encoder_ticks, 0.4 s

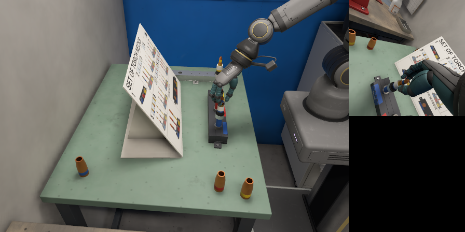R joints 0 -6 6 132 38 25 -55, 418 90 150, -1 -1 -100, 87 50 -1, 16, tips 12 25 105, 20 54 105, 6 54 105. Torso joints 569. Base. Camera 506 747 627, 7 -76 -64, -100 -9 0
2050,1975,2111,3555,2480,2328,1419,16,12,25,105,20,54,105,6,54,105,569,0,0,2048

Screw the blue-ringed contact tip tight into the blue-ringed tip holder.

2057,2173,2026,3323,2538,2756,801,16,13,26,105,20,54,105,6,54,105,569,0,0,2048
